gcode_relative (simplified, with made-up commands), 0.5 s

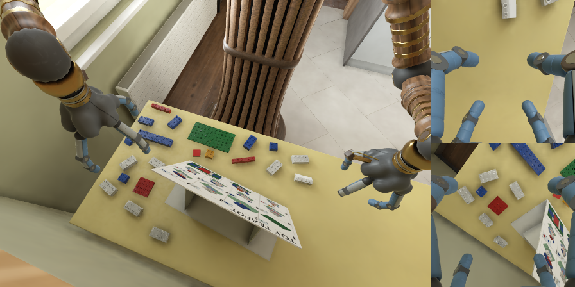R 621 -278 977, 0 0 -100, 1 100 0, 178, tips 0 -99 179, 98 0 179, 0 98 179, -99 0 179. L 450 460 844, -1 0 -100, -70 -71 0, 106, tips 0 63 179, 63 0 179, 0 -63 179, -63 0 179. Base. Camera 785 94 1493, -43 -16 -89, -35 94 0

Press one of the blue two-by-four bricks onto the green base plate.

T1 G91 G1 X-60.8 Y85.2 Z-51.9 A0.2 B-0.1 C-3.6 S147.6
T1 M100 (thumb) 0.0 9.6 0.2
T1 M100 (index) -17.4 0.0 0.1
T1 M100 (middle) 0.0 -17.4 0.1
T1 M100 (ring) 17.4 0.0 0.1
T2 G91 G1 X0.0 Y0.3 Z-0.2 A0.0 B0.0 C0.0 S105.9
